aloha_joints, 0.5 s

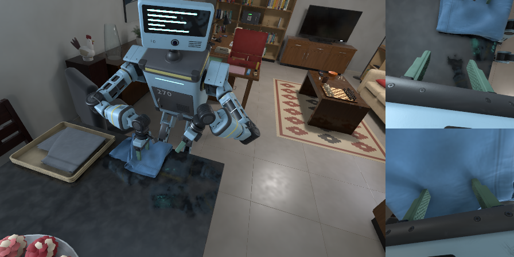R joints 91 21 -85 105 -114 92 -7, 420 -39 802, 0 0 -100, 100 1 0, 80. L joints 74 46 -34 121 -99 96 -34, 457 188 970, 15 -43 -89, -99 2 -17, 70. Torso joints 411. Base. Camera 1132 393 1610, -78 -18 -60, -30 95 10
[1.285, 0.806, -0.587, 2.120, -1.720, 1.683, -0.600, 0.64, 1.590, 0.359, -1.477, 1.837, -1.985, 1.614, -0.127, 0.72, 0.411, 0.000, 0.000, 0.000]

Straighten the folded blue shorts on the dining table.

[1.286, 0.805, -0.587, 2.120, -1.720, 1.684, -0.599, 0.64, 1.570, 0.372, -1.494, 1.923, -2.005, 1.627, -0.064, 0.72, 0.411, 0.000, 0.000, 0.000]
